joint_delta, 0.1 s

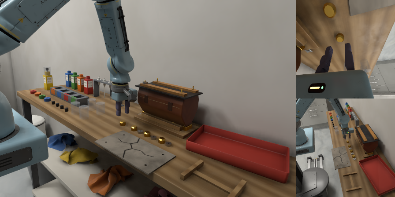R joints 18 40 13 122 -29 24 -84, 482 -60 58, -1 1 -100, -100 -1 1, 34. Torso joints 540. Base. Camera -26 -654 350, 72 63 -28, 67 -74 5

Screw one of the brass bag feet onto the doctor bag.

R497503497500499493504500 B500500500
